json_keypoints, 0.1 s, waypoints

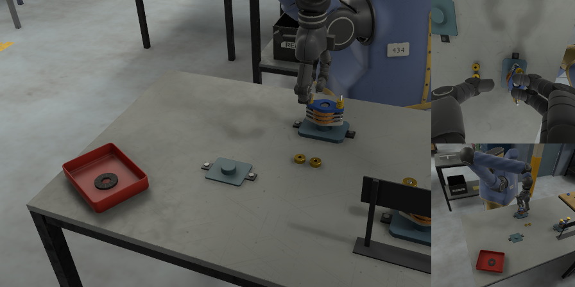R 483 -453 127, 0 1 -100, -81 58 1, 31, tips 0 -28 159, 15 26 160, -15 26 161. Base. Camera 1473 -819 773, -80 10 -59, 19 98 -8
{"arm": {"points": [483.4, -454.0, 247.5, 504.1, -467.4, 127.3, 462.6, -437.8, 127.7], "thumb": [0.0, -27.7, 159.0], "index": [15.2, 25.6, 160.2], "middle": [-15.2, 26.0, 160.7]}, "base": [0.0, 0.0, 0.000]}

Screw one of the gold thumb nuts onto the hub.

{"arm": {"points": [569.9, -469.9, 239.8, 591.4, -484.0, 119.7, 548.9, -453.7, 119.9], "thumb": [0.0, -27.7, 159.1], "index": [15.2, 26.4, 160.2], "middle": [-15.2, 26.9, 160.7]}, "base": [-0.1, 0.0, 0.000]}
